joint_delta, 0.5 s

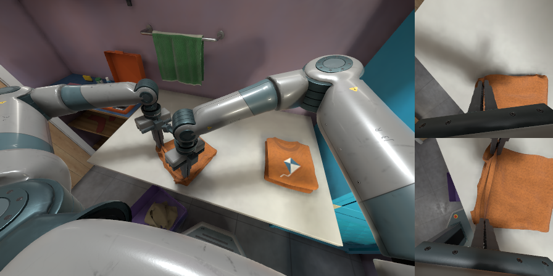R joints 97 -9 -104 111 -87 66 58, 335 185 51, -9 9 -99, 87 -48 -12, 3. L joints 78 67 -85 127 88 -93 -58, 432 357 52, -12 3 -99, 87 -47 -12, 5. Torso joints 629. Base. Head 18 50. Camera 128 27 569, 61 20 -77, 31 -95 0

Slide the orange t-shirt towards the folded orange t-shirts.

R527529532499543523463503 L535473523476543461505502 B500500500
